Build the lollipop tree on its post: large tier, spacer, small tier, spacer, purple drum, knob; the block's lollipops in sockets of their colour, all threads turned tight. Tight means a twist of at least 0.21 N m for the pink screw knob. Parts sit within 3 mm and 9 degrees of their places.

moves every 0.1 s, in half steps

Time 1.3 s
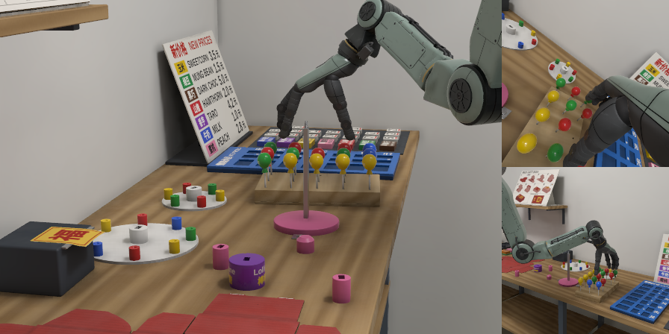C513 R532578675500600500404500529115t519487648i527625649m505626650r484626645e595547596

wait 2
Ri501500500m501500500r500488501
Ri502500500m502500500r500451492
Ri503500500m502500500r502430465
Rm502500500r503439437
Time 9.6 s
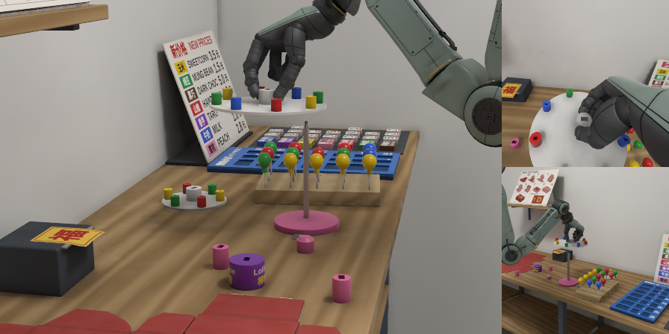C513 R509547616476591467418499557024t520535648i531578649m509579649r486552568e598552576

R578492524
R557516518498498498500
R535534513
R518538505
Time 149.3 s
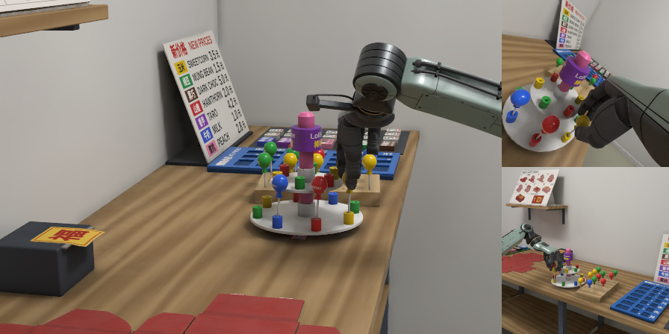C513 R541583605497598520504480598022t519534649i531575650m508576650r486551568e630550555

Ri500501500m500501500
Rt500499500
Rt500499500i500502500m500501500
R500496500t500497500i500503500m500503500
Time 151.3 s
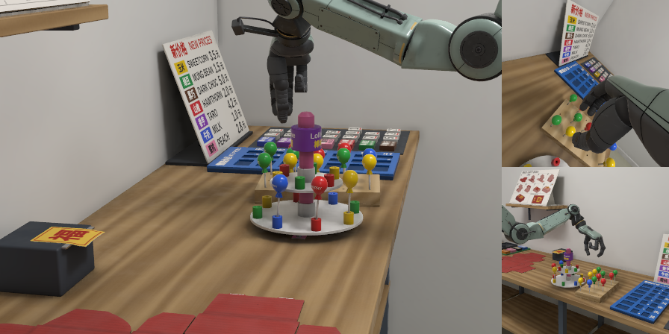C513 R512564655500600502503498600048t519523649i531589650m508590650r487549579e591527584

R448538528496500502500
R460554521498500502500
R475562512
R488550503500500502500
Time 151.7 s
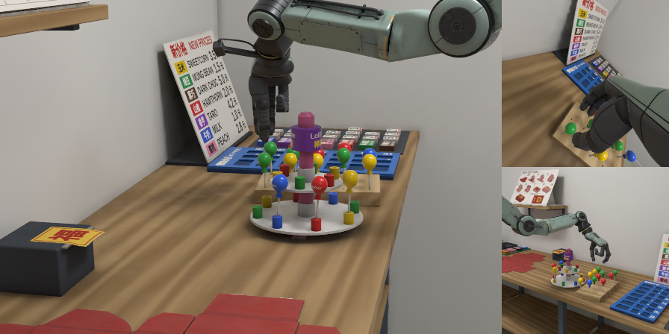C513 R504575659501600500503500600048t519523649i531589650m508590650r487549579e584518589

R496532498
hold
R500504498
hold
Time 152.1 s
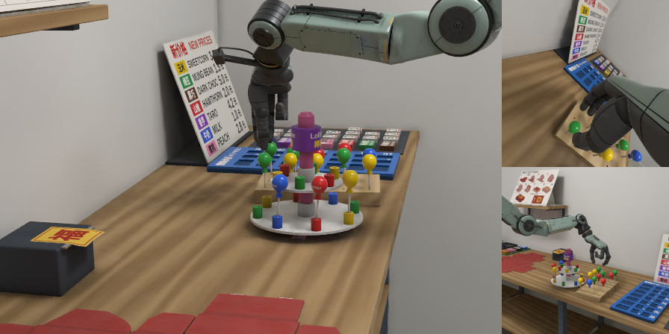C513 R504578659500600500503500600048t519523649i531589650m508590650r487549579e584518589

hold
hold
R500512498t500501500i500498500m500499500
R500522498t500505500i500494500m500495500
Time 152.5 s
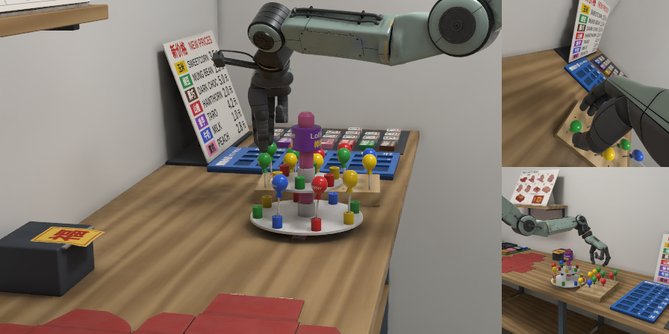C513 R504580659500600500503500600046t519523649i531588650m508589650r487549579e584518589

R500532500t500508500i500491500m500492500
R500534500t500511500i500490500m500489500
R502530500t500510500m500493500
R500520500t500504500i500494500m500495500
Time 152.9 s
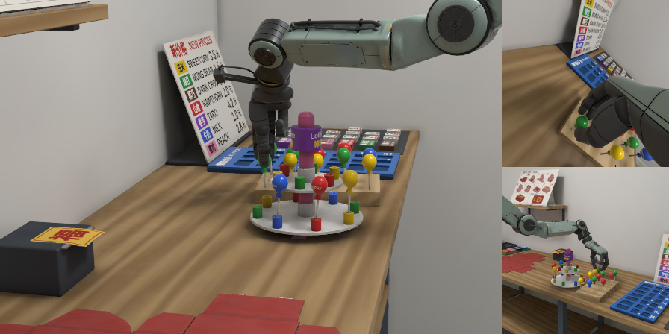C513 R504586659500600500503500600024t519535649i531578650m508579650r487549579e583517589

Rt500504500m500496500
R500502500t501504499i499496499m500497499
Rt501513496i499494498m500494497r500500497
R500500500t502515495i499493497m500494497
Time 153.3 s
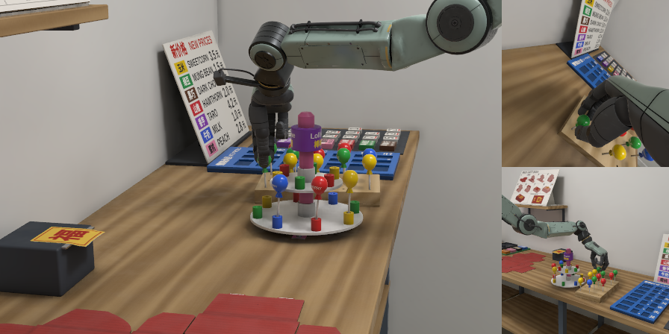C513 R504587659500600500503500600020t520537648i531575650m508576649r487549578e583517589

Rt501512496i499494498m500495498r500500496
R500498500i499493498m500494498r500500497
R500494500t501513497i499492498m500493498r500500497
R500488500t501514496r500500497
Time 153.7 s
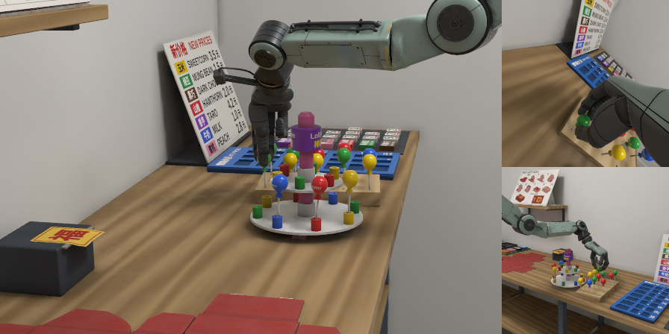C513 R504586659500600500503500600020t520537648i531575650m508576649r487549574e583517589

R500478500r500500497
R500468500t501514496r500501497
R500466498t500512497i499493498m500494498r500501497
R500470498i499494498r500501497
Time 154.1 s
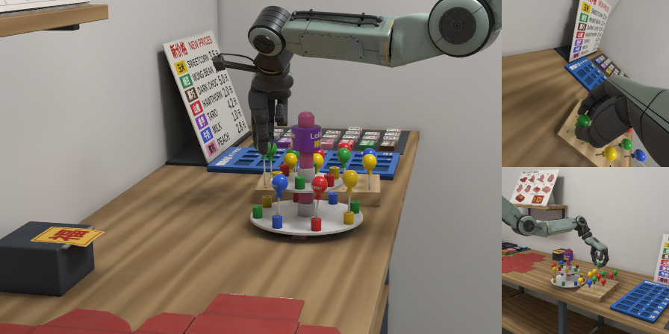C513 R504579659500600500503500600020t520537648i531575650m508576650r487550570e584518589

R500482500t500511497r500501497
Rt501510497m500495498
Rt501510498i499495499r499502499
hold
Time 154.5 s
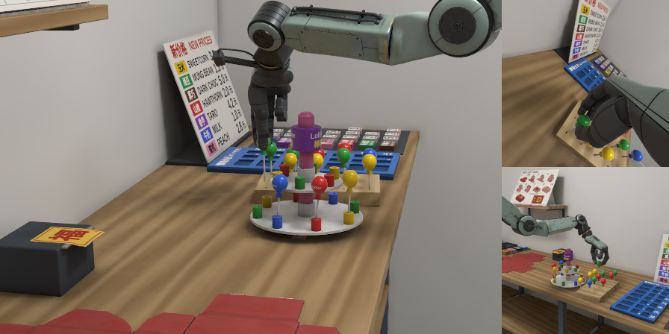C513 R504578659500600500503500600020t520536648i531575650m508576650r486551568e584518589

R500498498
R501494486
R500492472500494500500t500509498m499496499
R496490454500482500500t500508498i499496499
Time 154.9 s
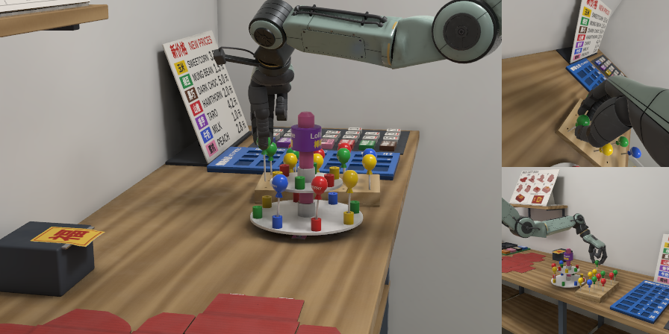C513 R504577655500600500499500600020t520536649i531575650m508576650r486552568e585520587

R495488437500472498500t500507498m500497499
R495490433500468500500t500506498i499497499
R497492440500466500500
R496494444500464500500t500506499r500499501
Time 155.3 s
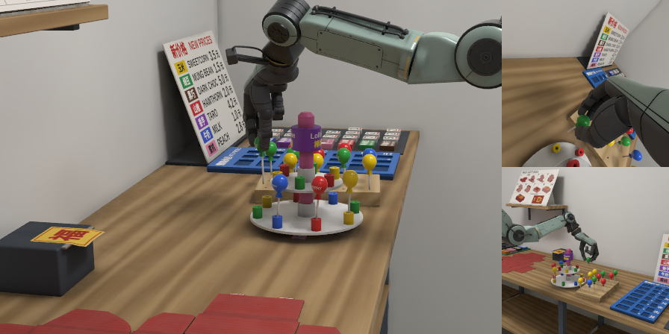C513 R503574640500600501474499597021t519536648i531575650m508576650r486552568e592529579

R494492447500464500500t500508498i500496499
R496492448498464500500t501510498i500495499m500496499r501500500
R496494444498464500500
R497496440500464500500
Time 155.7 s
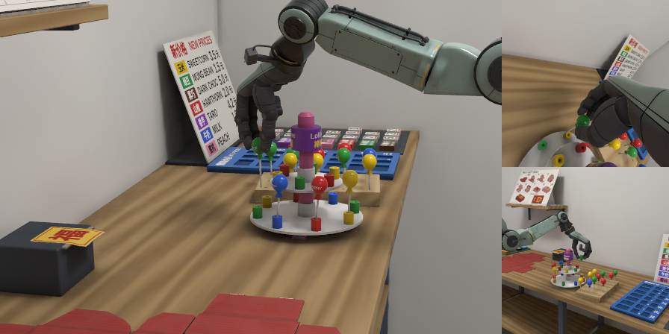C513 R502573628500600501448499585020t520537648i531575650m508576650r487552568e598535574

R495498437500464500500t500508498i499496499r500500499
R495504439498472500500t500506498
R496510446498480500500t500505499i499497499m499496499
R496516468498488500500m499497499r500500501
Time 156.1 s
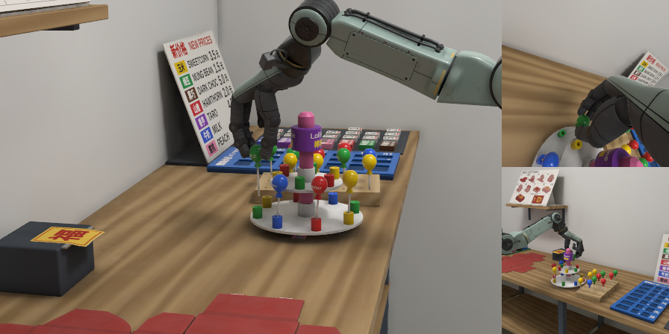C513 R501574615500600501432500574021t519536648i531575650m508576650r487552567e603539570

R499522486
R500514496r500499502
hold
hold
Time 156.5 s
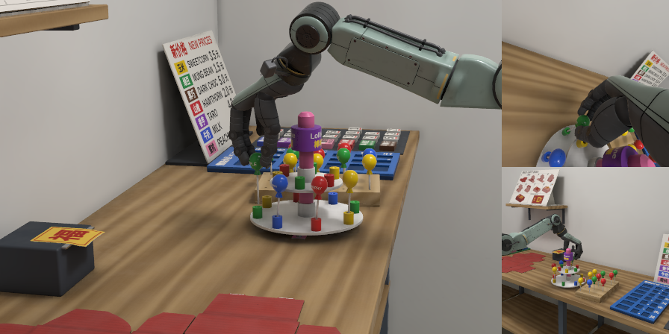C513 R500577614500600500432500573021t519536649i531575650m507576650r487551569e604539569

R500504506500500502500
R499510510500500504500t500505499
R500516506r500500501
R500518502
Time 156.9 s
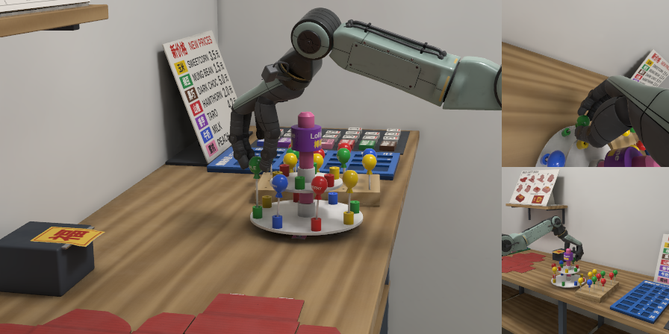C513 R500579616499600500432499573021t519535649i531575650m507576650r487551570e605540569

R500520498i500498500
R500520496
R503516492
R503510492m501498499
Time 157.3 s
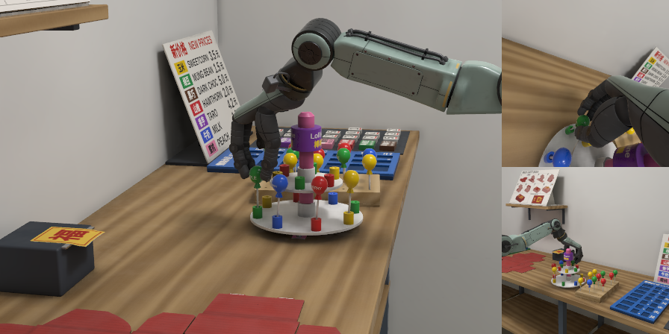C513 R500583615499600500432499573021t519535649i531575650m507576650r487551570e606540569

Rt500504499r500499501
Ri499499499m500499499r500499502
Rt500503499
Rr500500502
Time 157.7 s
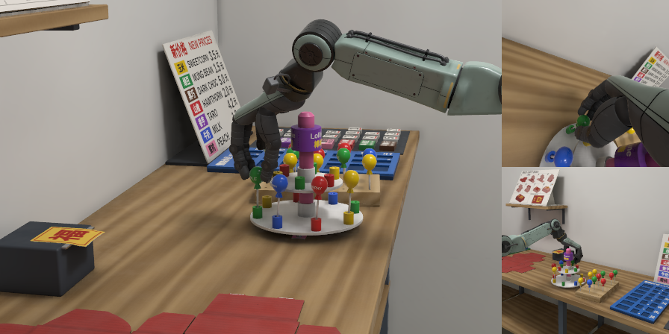C513 R500583614499600500432499573022t519535649i531575650m508576649r487550572e606540569

Rt500504499r500500501
R500502500t500501500i500499500m500499500r500500499
Rt500499500i501500500m500501500r500500499
Ri500501500
Rt500499500m500502500
R500500500t500499500i500502500
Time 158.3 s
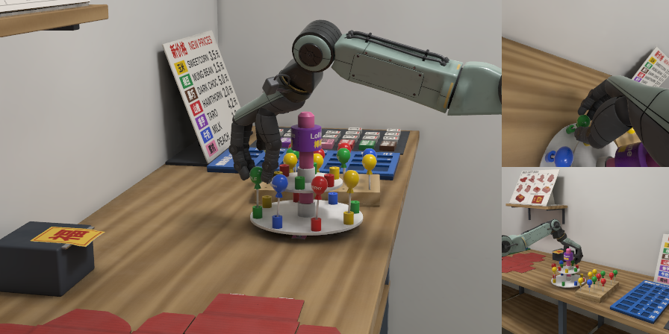C513 R500584614499600500432499573024t519534649i531576650m508577649r487550572e606540569

R500496500t500497500i500503500m500503500
R500484500t500494500i500508500m500506500r500499502
R500470502t500491500i500510500m500510500r500499505
R499464510t500492500i500510500m500509500r500499506
